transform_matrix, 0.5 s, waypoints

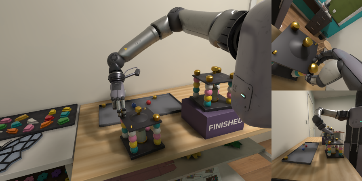R 437 -192 953, 0 -2 -100, -21 98 -2, 35, tips 13 15 104, 20 63 105, 5 62 105, -8 33 53. Base. Camera 255 316 1239, 22 -91 -36, -98 -20 -9
matrix: -0.978 -0.209 0.000 0.437 -0.209 0.978 -0.017 -0.192 0.003 -0.017 -1.000 0.953; gripper: 0.035; thumb: 0.013 0.015 0.104; index: 0.020 0.063 0.105; middle: 0.005 0.062 0.105; ring: -0.008 0.033 0.053
base: 0.000 0.000 0.000

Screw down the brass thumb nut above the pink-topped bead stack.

matrix: -0.076 -0.997 0.001 0.437 -0.997 0.076 -0.001 -0.190 0.001 -0.001 -1.000 0.953; thumb: 0.013 0.016 0.104; index: 0.021 0.063 0.105; ring: -0.008 0.033 0.055
